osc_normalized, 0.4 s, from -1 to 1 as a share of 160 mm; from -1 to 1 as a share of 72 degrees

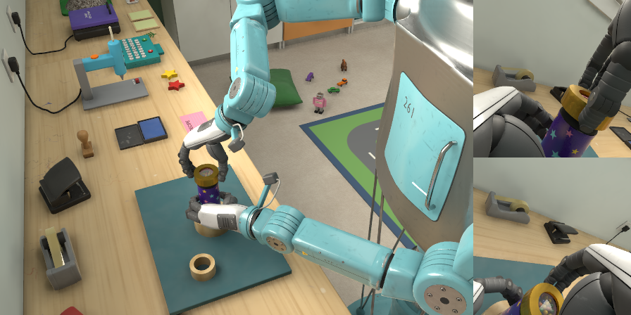R 492 -168 930, 0 1 -100, 85 -52 -1, 52, tips 16 12 124, 24 79 126, 7 80 125. L 492 -162 860, 8 -92 -38, -100 -9 0, 40, tips 15 -18 124, 21 -73 125, 4 -74 125. Base. Camera 523 552 1536, -11 -77 -62, -98 18 -6

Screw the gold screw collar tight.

[0.002, -0.001, 0.003, 0.001, -0.002, 0.622, -0.21, 0.001, -0.016, 0.000, 0.001, 0.023, 0.001, 0.000, 0.014, 0.000, 0.000, 0.000, 0.000, 0.000, 0.000, 0.000, 0.47, 0.000, 0.000, 0.000, 0.000, 0.000, 0.000, 0.000, 0.000, 0.000, 0.000, 0.000, 0.000]
